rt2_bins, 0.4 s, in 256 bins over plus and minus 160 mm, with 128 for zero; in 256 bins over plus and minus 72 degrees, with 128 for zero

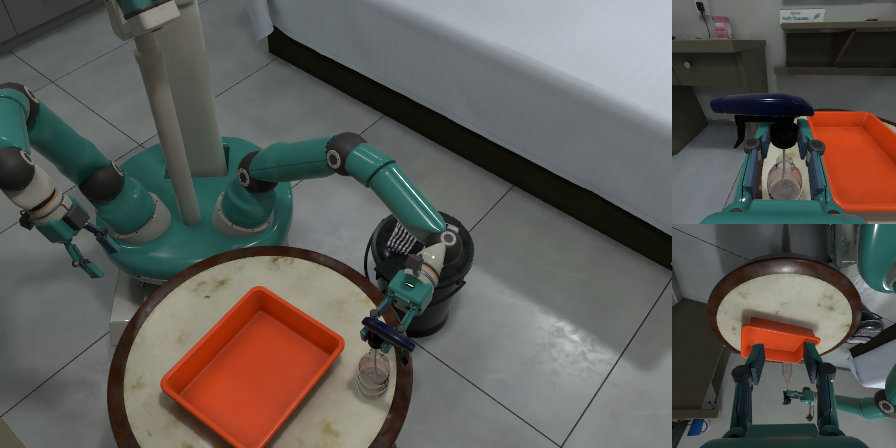R 458 -75 725, 16 44 -88, -94 34 0, 50. L 636 425 686, 77 -63 -11, -64 -77 -5, 32. Camera 1219 311 1682, -65 4 -76, 7 100 0

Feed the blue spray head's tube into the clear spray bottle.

0 128 128 128 128 128 128 123 128 128 101 128 128 128 255
